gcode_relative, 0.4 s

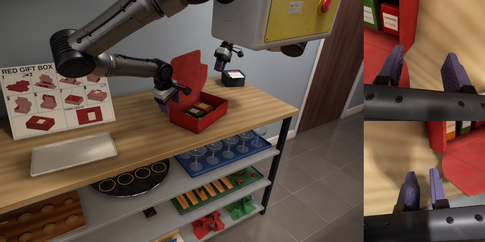R 493 -250 177, -16 45 -88, -30 83 48, 19. L 324 145 141, 10 -30 -95, -31 90 -31, 59. Base. Camera -481 600 622, 72 -46 -52, -53 -85 2

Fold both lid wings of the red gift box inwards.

T1 G91 G1 X16.9 Y21.2 Z13.4 A5.1 B2.2 C7.7 S0.2
T2 G91 G1 X32.1 Y33.0 Z38.7 A-12.5 B-3.7 C-7.3 S0.8
